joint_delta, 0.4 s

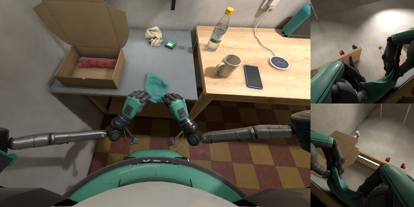R joints 52 45 -115 102 -87 -72 137, 411 -44 40, 77 45 -45, 39 23 89, 0, tips 15 36 125, 20 50 125, 5 49 126, -12 47 122, -28 49 109. L joints 39 49 -95 102 -101 -56 143, 415 38 41, 71 -52 -47, -38 28 -88, 0, tips 17 -45 122, 22 -58 125, 4 -56 124, -13 -53 122, -27 -55 109. Torso joints 233. Base. Head 0 55. Camera 128 0 543, 46 0 -89, 0 -100 0

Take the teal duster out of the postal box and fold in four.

R556563497612572579444501t504533485i499482492m499491495r500501500l500501500 L535546511589591571430500t502481491i499515494m500506497r500500500l500501500
